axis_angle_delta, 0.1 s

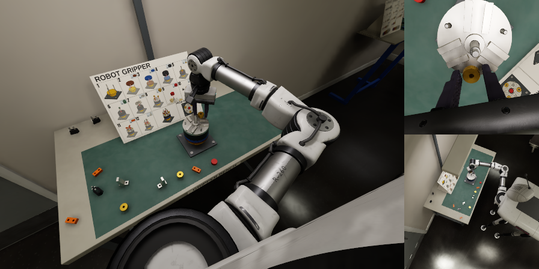R 713 -201 988, 0 0 -100, 51 86 0, 33. Base. Head -21 51. Camera 241 -27 1469, 59 -22 -78, -36 -93 0

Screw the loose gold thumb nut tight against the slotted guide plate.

rotation: 0.00 0.00 1.00 20.5; gripper: 0.0
base: 0.0 0.0 0.0
